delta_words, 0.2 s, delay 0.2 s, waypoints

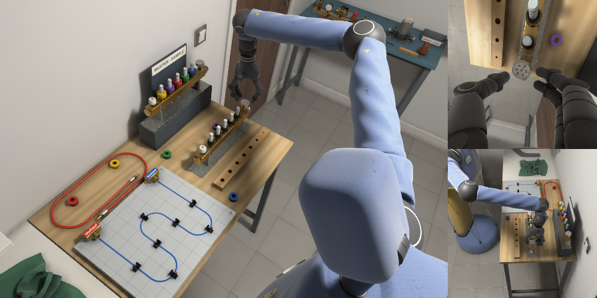R 186 947 1149, 10 99 -8, -88 13 46, 49, tips 0 -37 176, 15 35 178, -15 35 178. Camera 1118, 7 75 66, 100 -9 0

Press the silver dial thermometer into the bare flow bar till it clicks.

R down 2 near 9 tipaway 3 tipleft 4t500501500i500500500m500500500
